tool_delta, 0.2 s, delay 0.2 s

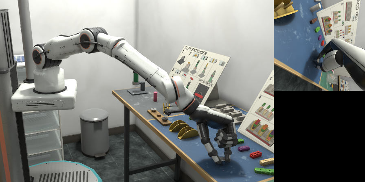R 302 523 852, 21 81 -54, 93 0 36, 5, tips 21 48 178, 22 87 179, 9 62 105, -14 57 93, -30 55 85. Base. Camera 549, 0 32 95, 100 -1 0

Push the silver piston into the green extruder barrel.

R500500500500500500495t501510496i501490496m500499495r500500496l501500496 B500500500
